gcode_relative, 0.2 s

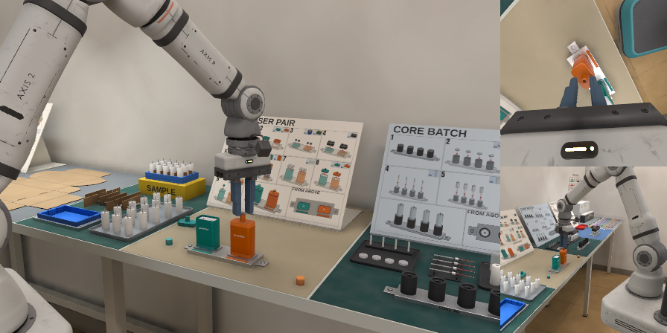R 564 -38 917, 0 0 -100, -98 20 0, 20. Base. Camera -61 -696 1208, 68 70 -21, 72 -70 0

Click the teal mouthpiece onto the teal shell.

G91 G1 X5.3 Y29.9 Z14.0 A0.0 B0.0 C1.2 S19.9
